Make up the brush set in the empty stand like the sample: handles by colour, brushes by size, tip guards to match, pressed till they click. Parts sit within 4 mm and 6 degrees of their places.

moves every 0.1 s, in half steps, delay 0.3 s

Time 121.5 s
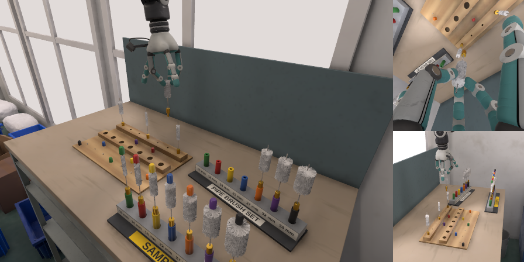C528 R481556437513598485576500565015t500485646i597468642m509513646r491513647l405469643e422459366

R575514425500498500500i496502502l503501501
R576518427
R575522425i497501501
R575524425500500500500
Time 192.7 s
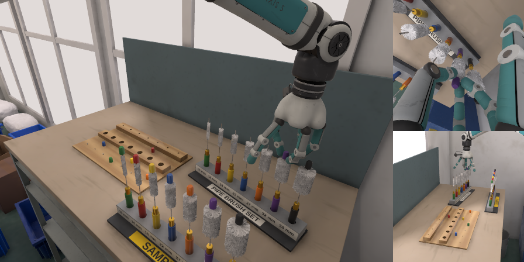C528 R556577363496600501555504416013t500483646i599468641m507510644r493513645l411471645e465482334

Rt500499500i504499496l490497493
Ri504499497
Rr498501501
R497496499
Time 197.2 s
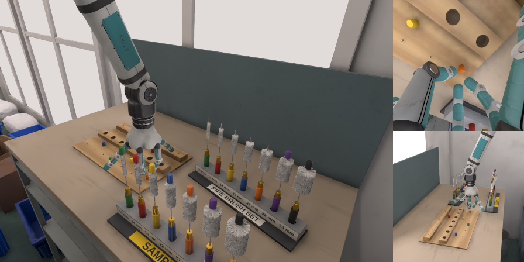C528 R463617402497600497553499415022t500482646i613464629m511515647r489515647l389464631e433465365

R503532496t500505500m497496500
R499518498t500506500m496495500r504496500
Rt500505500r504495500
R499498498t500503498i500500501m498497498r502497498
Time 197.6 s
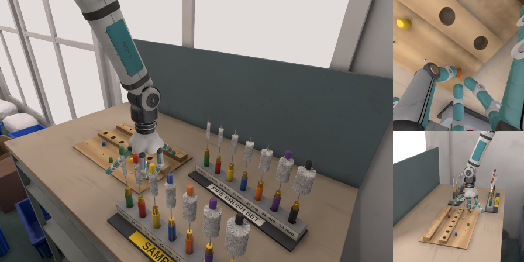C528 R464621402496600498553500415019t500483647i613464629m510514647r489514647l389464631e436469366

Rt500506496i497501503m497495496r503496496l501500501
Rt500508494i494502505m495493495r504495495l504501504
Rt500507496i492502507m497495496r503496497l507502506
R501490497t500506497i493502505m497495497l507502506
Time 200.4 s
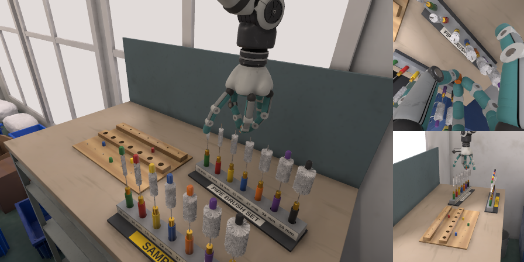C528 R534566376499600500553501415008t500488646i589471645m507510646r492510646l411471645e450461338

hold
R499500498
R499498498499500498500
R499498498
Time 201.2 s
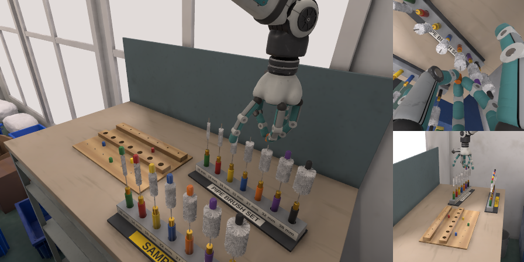C528 R546568372500600500553500415008t500488646i589471645m507510646r492510646l411471645e457470337

hold
hold
hold
R502504499499500498500t500515490i503499499m492488491r508490492l497499499
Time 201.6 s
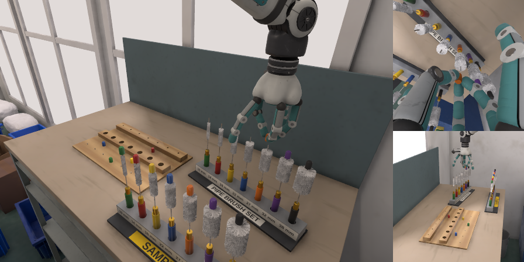C528 R546568372500600500553500415009t500489646i589471645m507510646r493511646l411471645e457470337

R506510499498500496500t500523483m487482485r513483486
R504516500496500497500t500524482i501500500m486480484r513482485l499499500
R502518499496500497500l501500501
R500518500t500523483i498501501
R497518499l502501501
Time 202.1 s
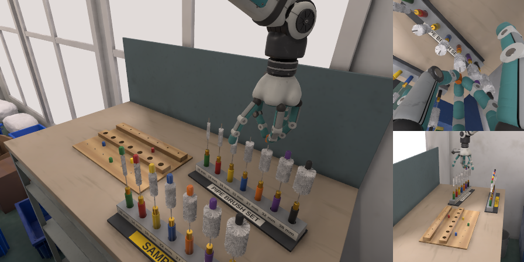C528 R547570372501600499553499415007t500489645i591470644m507510646r494510646l409471644e457470338

R497520499
R497522499
R497524499
R496528497
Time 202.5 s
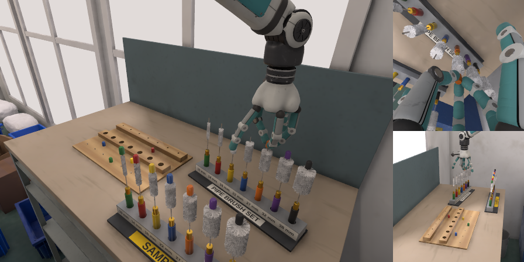C528 R547574372502600498553497415007t500490645i590471645m507509646r493510646l410471645e458472339

R496526497
hold
R496512497
R496500495
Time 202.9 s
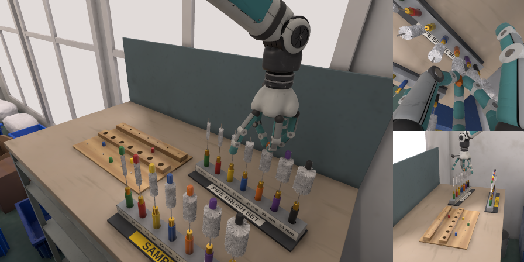C528 R547576372503600498553497415006t500491644i590471645m509508646r494510645l411471645e459473339

R496490495
R496480497
R496476497t500520486i499501501m485484486r511483487
R496482497t500515491i498501501m488488490r508486491l501500500
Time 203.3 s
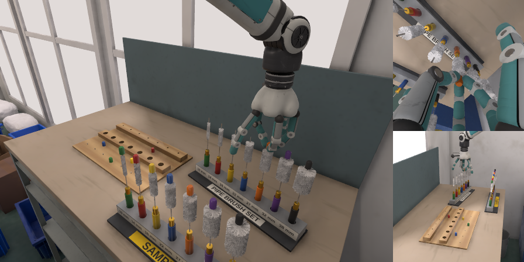C528 R548576372503600498553497415006t500491644i590471645m509508646r494510645l411471645e459473339

R496490497i499500500
Rt500515490r509487490
Rm490487490r510487490l499500500
hold
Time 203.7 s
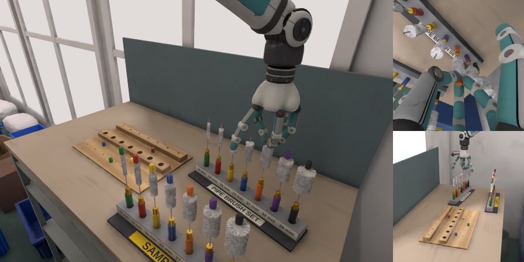C528 R547573372502600498553497415007t500490644i589471645m508508646r493510646l411471645e458472338

hold
hold
R499508498
R499516498
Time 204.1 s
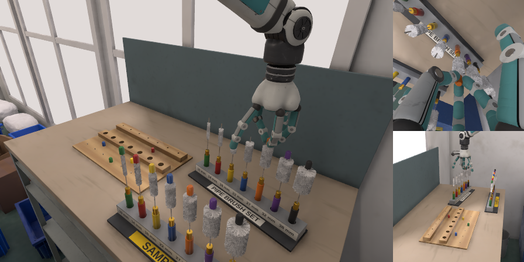C528 R547572372502600498553497415007t500490645i588471645m509508646r493510646l411471645e458471338

R499520498
R497518499t500512493m492490493r507490493
R497512499t500504498m497497498r503496498
R496510497t500499500m500501500r499500500
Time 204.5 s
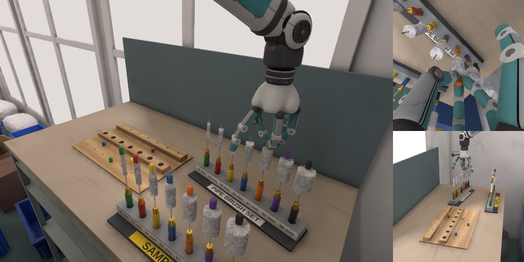C528 R547575372502600498553497415007t500490645i588471645m509508646r493511646l411471645e458472339

Rr499501500
R499508498t500499500m500501500
Rt500499500m500501500r500501500
R496500497t500497500i502500499m502503500r499502500l498499499
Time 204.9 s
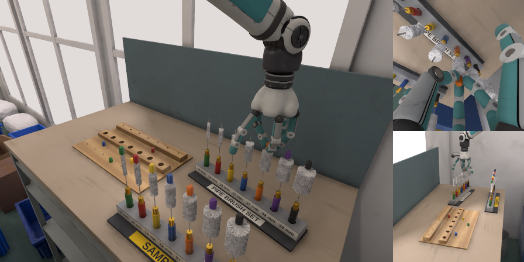C528 R547576372503600498553497415009t500490645i588471645m509509647r493511646l411471645e459473339

Rt500495500m503504500r498504500
Rt500496500m503505500r497504500
Rt500499500m503504500r497504500
Rr499501500
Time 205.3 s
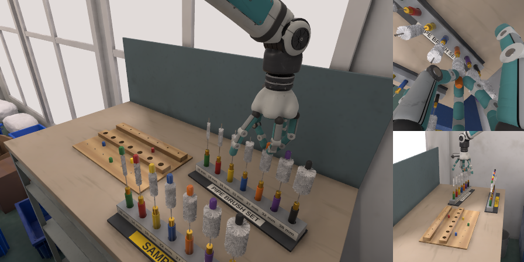C528 R547577372502600498553497415012t500487645i589471645m510510646r492512646l411471645e459473339

Rm502502501r500499500
hold
Rr501499500
Rm500500501
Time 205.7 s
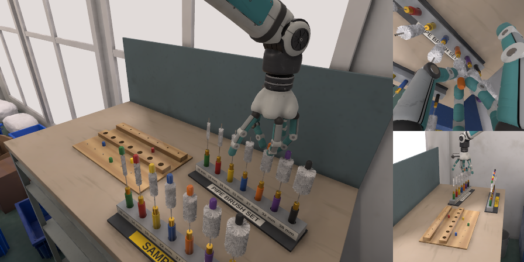C528 R547577372502600498553497415020t500484645i590471644m513514646r489516646l409470645e459473339

R497492499
R497478499
R482466508500498500500t500499500i507497496m499500500l493498496
R456460523500496500500t500498501i512496493m498500500r499500501l487496492
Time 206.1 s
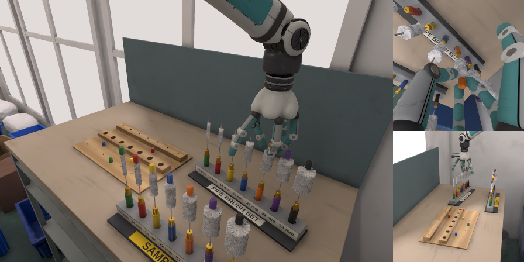C528 R547577372502600498553497415020t500485645i590471644m513515647r490515646l409470645e459473339

R429470538500494500500t500497501i516494490l487496492
R414490547500494500500i512496492l487496491
R405506551501494502500i508497494l490497492
R406514553501494502500i507498495l493498494
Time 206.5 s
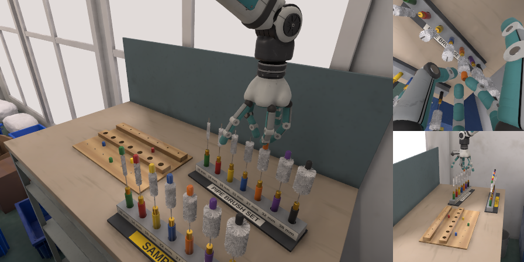C528 R541570376502600498555497416020t500483646i598468640m512515647r490515646l401468640e455468339

R406520553501492502500l496498496
R407524550501492502500i504499497l497499497
R407524550502494499500
R407524550502494499500
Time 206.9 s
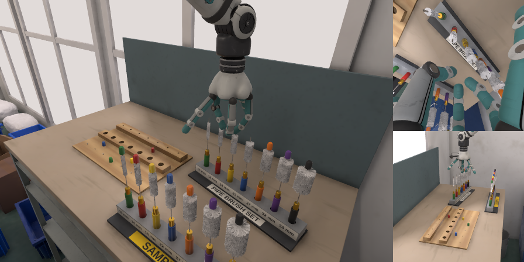C528 R521572388502600498559497419021t500482646i610464631m512515647r489515647l389464631e445459343

R407528550501494502500
R408530550501494502500
R410530549501492502500
R410530549501492502500
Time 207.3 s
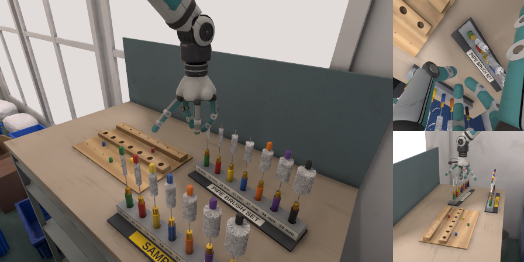C528 R500578399503600499563497422021t500482646i613463629m512515647r489515647l387463629e436454348

R410530549501494502500
R408532550501494502500
R408532548503494501500
R410532549503494501500
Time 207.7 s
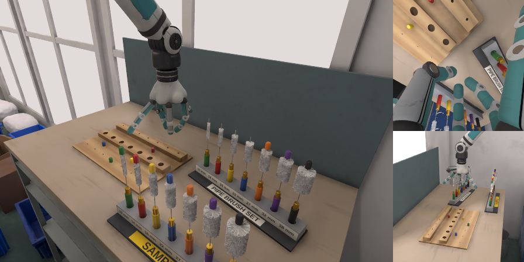C528 R481585411502600498567498426021t500482646i613463629m512515647r489515647l387463629e429454355

R410532549501494502500
R410532549501492502500
R410532549501492502500
R410532549503494501500
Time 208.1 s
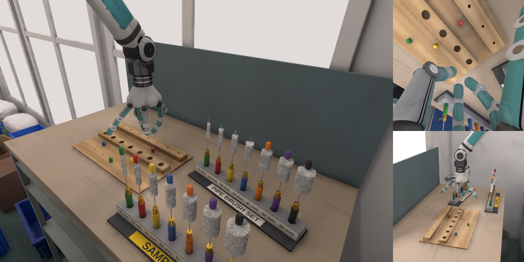C528 R461593422502600499570498429021t500482646i613463629m512515647r489515647l387463629e423456362

R410534549503494501500
R410534549501494502500
R410536549501494502500
R412538548503492501500
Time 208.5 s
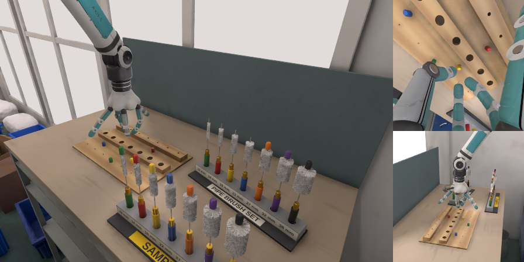C528 R441600434501600499574499433021t500482646i613463629m512515647r489515647l387463629e415460371

R415538544503492501500
R420538542501494502500
R438534533501496502500
R461526520
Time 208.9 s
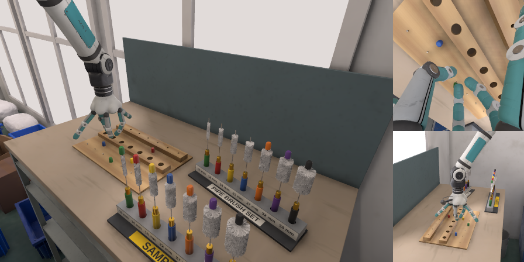C528 R422609445501600500577499437021t500482646i613463629m512515647r489515647l387463629e407467380

R482514508
R494504501
hold
hold
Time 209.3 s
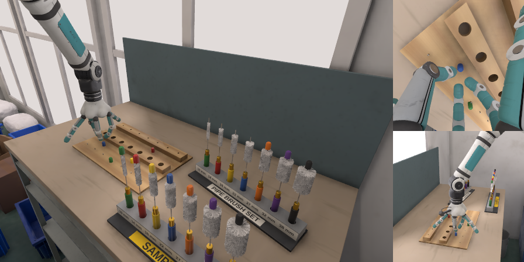C528 R410616452500600500579500439021t500482646i613463629m512515647r489515647l387463629e400475387

hold
hold
R500498496
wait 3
R508510498
R513524500t500501501m498498500r501498500
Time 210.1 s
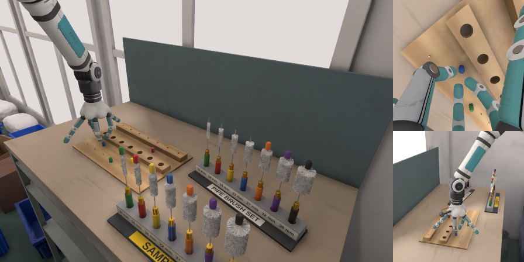C528 R410617452500600500579500439021t500482646i613463629m512515647r489515647l387463629e400475387

R509532500t500504501m496496500r503495500
R502530499m496495499
R500518496t500506500m496495500r504495500
Rt500502499m499498499r501498499
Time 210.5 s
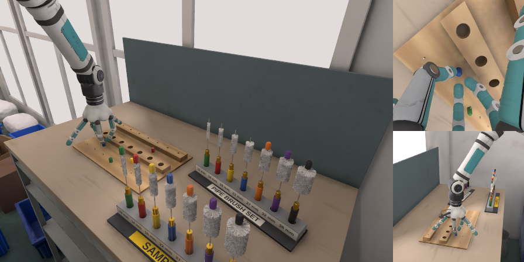C528 R411620453500600500579500439020t500482647i613463629m511514647r490514647l387463629e401478388

Rt500505497i499500501m497497498r503496497l502501502
Rt500508495i496501504m495494495r505494495l505502504
R499496498t500510494i493502506m495493495r506493495l506502505
R499484498t500509495i493502506l506502505
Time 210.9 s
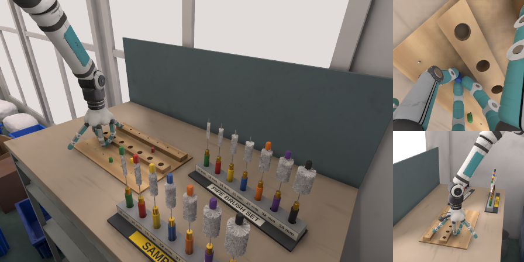C528 R412624452500600500579500439011t500486647i613463629m508510647r492510647l387463629e401481390

R505470496i494502505l506502505
R525454484500502500500i494502505l506502505
R551446467i494502505m495494496r505494496l506502504
R571446458500502500500l506502504
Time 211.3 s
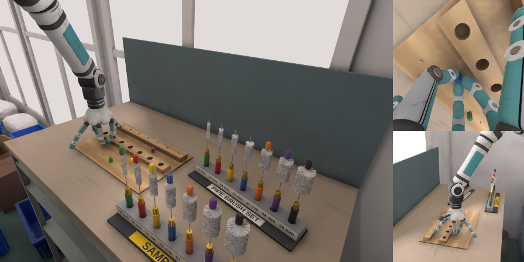C528 R412622452500600500579500439008t500488646i606465635m507509646r493510646l393466634e401480389

R581450451l507502504
R586452448500502500500l507502504
R586456448l507502504
R586458448499502498500
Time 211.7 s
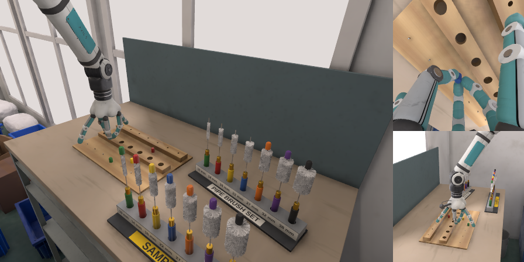C528 R424611446500600500578500437008t500488646i600467640m507509646r493510646l401468639e406471383

R588458448499502498500l505502503
R589458449500502500500
R588460448500502500500
R588460448499502498500
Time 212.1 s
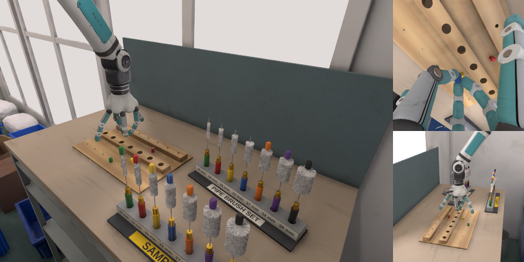C528 R443602435500600500577500436008t500488646i600467640m507509646r493510646l408470644e415463374

R588460448499502498500
R588462448
R590462447500504500500
R590462447
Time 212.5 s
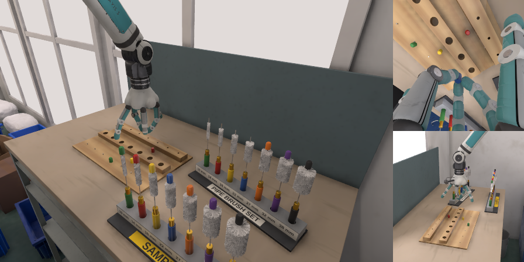C528 R462593424500600501576500435008t500488646i600467640m507509646r493510646l411471645e422458365

R588462448
R588462448499502498500
R590462447
R590464447499502498500
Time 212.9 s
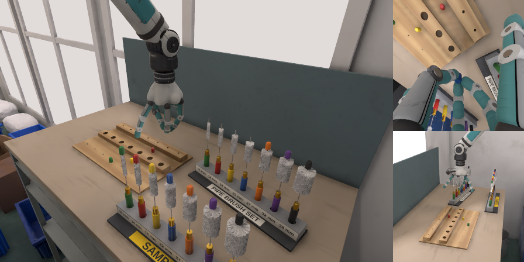C528 R482585413500600501575501434008t500488646i600467640m507509646r493510646l411471645e429455357

R588464448
R588464448500502500500
R590466447500504500500
R592468446
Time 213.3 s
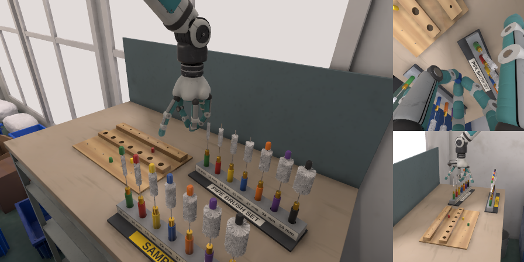C528 R502578402500600500574500433008t500488646i600467640m507509646r493510646l411471645e436455350

R590468447
R584474449499502498500
R578480455m494494496
R557490467
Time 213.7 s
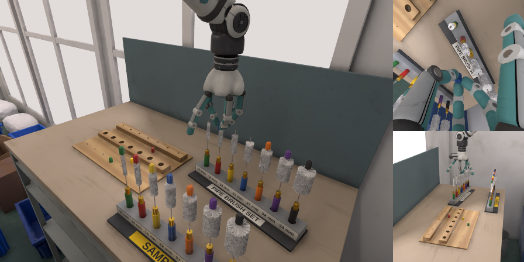C528 R522571390500600501573501431008t500488646i600467640m507509646r493510646l411471645e443459345

R532500478
R513502490
hold
hold
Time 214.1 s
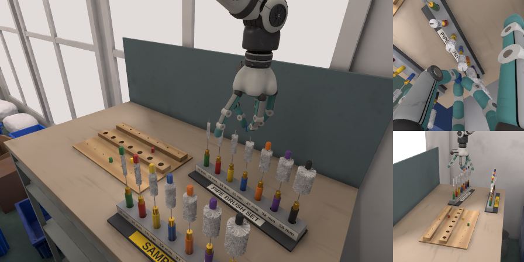C528 R537568382500600500572500431008t500488646i600467640m507509646r493510646l411471645e451464341

hold
hold
hold
R497498499
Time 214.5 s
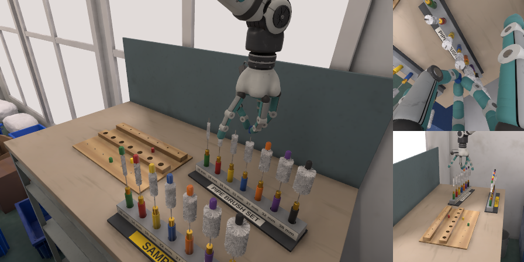C528 R538568381500600500572500431008t500488646i600467640m507509646r493510646l411471645e452466341

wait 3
R502504499503500501500t500514492i501500499m490489491r508489492l498499499
R505512502505500502500t500523485m486483485r513482486l497499498
R504518500506500504500t500524483i500501500m486481483r514481484l499499499
R501520497i497501502m487481484
R498520496i496501503l501500501
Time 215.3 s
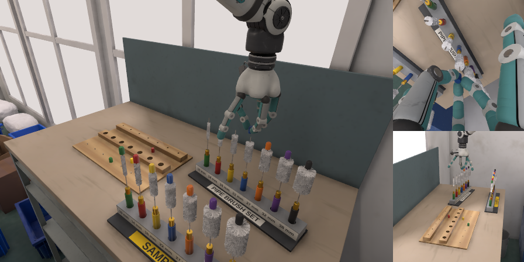C528 R538569382500600501572501431007t500488646i600468640m506509646r493509646l410471645e452466341

R498518496i496501502l501500501
R499520498i499500501
R499522498
R496524497i499500500
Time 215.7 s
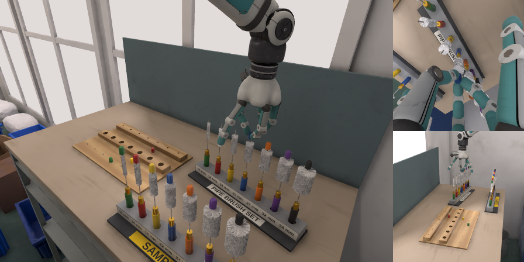C528 R539573382498600503572503431006t500489646i598468641m505509645r493509646l409470644e454468341

R496528497i502499498l501500500
R496528497m489482486
R496520497t500524482m491484488
R494510496
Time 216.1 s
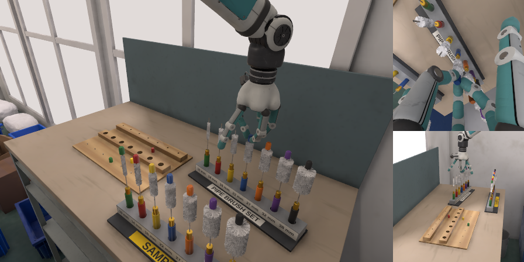C528 R539576382499600504572503431005t500489646i595469643m503508644r493509645l410471645e455470341

R496498495
R496488497
R496480497
R496476497t500522484m492486489r512483486
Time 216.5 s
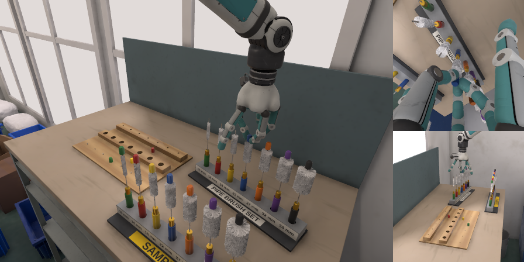C528 R539576382499600504572503431004t500488646i594469644m502507643r493508645l411471645e456470341

R498482496t500518489i505499497m494489493r509487491l501501500
hold
R499496498r509487490
Rm494489492r509486490l499500500
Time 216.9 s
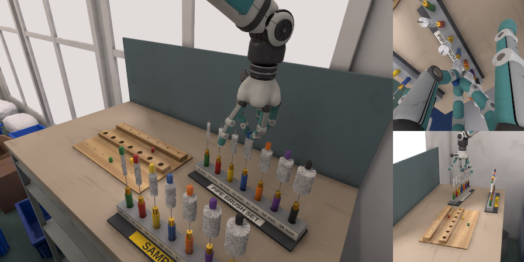C528 R539573382499600503572503431004t500488646i594469643m503507643r493509645l411471645e454469341

hold
hold
R499506498
R499516498
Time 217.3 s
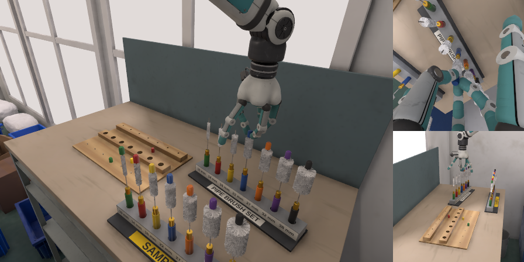C528 R539572382499600503572503431005t500488646i599468641m503507644r493509646l411471645e454468341

R499520498
R499518498t500514491m496492494r507490492
R496510497t500505497m498497498r503496498
R496508497t500499500m500501500r500501500
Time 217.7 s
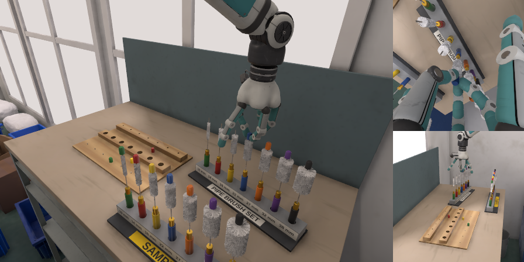C528 R539575382499600503572503431005t500488646i599468641m503507644r493509646l411471645e455469341

Rr499501500
R499504498m501501500r499501500
Rt500499500m501501500r499501500
R496498497t500497499m502502500r499502500
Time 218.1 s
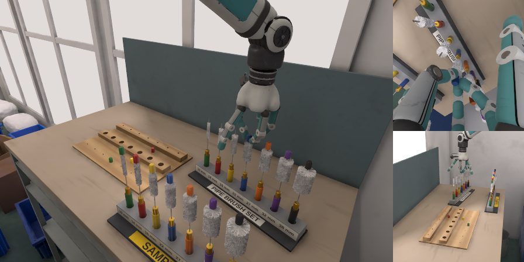C528 R539576382499600504572503431007t500486647i599468641m503508644r492509646l411471645e455470341

Rt500495499i505498497m504505501r498504500l492497496
Rt500496500i509497493m505506502l485495491
Ri507498494m505505502l484495490
Rt500500501m504503502r499502501l486495490
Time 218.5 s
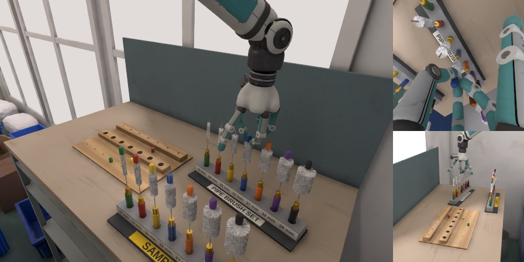C528 R539577382499600503572503431012t500484646i599468641m505509644r490511646l411471645e456470341

Ri504499497l490497492
R499496498m501501501l493498494
R499484498i505498496
R493472499i504498497
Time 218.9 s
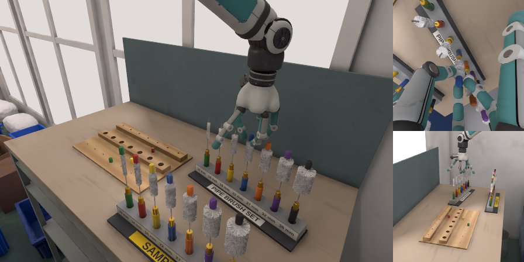C528 R539577382499600503572503431021t500481647i603467638m510514646r489515646l393465634e455470341

R471464509i504498496
R446464521l499499499
R423484534i504499496
R408510539
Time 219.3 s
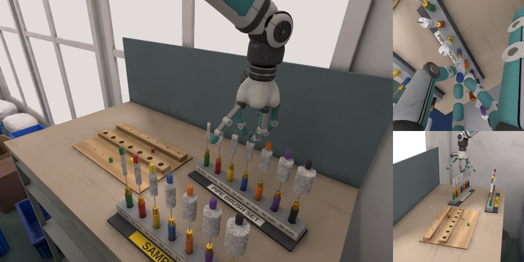C528 R538573382499600503572503431021t500481647i608465634m511515646r489515647l388464630e454469341

R404526541
R406532540i502499498
R408538539498500501500
R410540538
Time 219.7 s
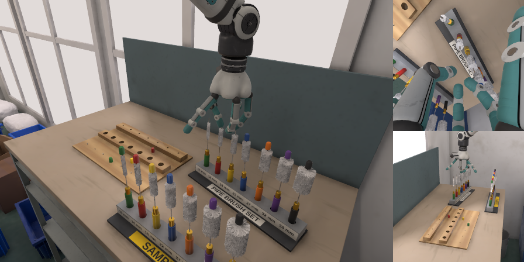C528 R520572390499600503572503431021t500481647i609465633m511515646r489515647l387463629e445459343

R411542537500498500500i504499496
R411544537
R411544537500500500500
R411546537
